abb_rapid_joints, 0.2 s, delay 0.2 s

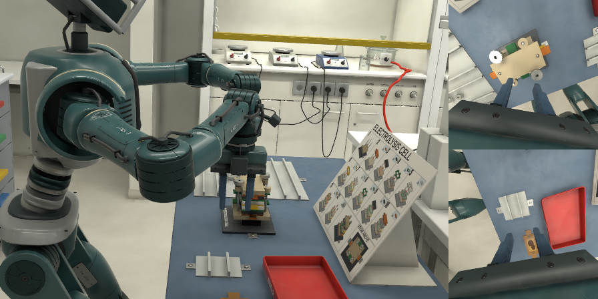R joints 83 66 -74 127 93 -99 -22, 356 -258 171, 0 0 -100, 99 -13 0, 42. L joints 91 22 -88 100 -88 93 -147, 424 38 154, -1 0 -100, -72 -70 0, 42. Torso joints 387. Base. Camera 128 -1343 619, 17 94 -29, 99 -16 5
T_ROB_R: MoveAbsJ [82.6,66.3,-74.0,126.5,93.4,-99.2,-22.2], vmax, fine, tool0;
T_ROB_R: g_MoveTo 41.7;
T_ROB_L: MoveAbsJ [91.0,22.0,-87.6,100.3,-88.3,92.8,-147.5], vmax, fine, tool0;
T_ROB_L: g_MoveTo 41.7;
Set_torso [387.2];
Set_base [0.0,0.0,0.0];

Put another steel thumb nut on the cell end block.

T_ROB_L: MoveAbsJ [90.6,33.8,-87.1,104.6,-88.0,92.9,-105.7], vmax, fine, tool0;
Set_base [0.0,-0.1,0.0];
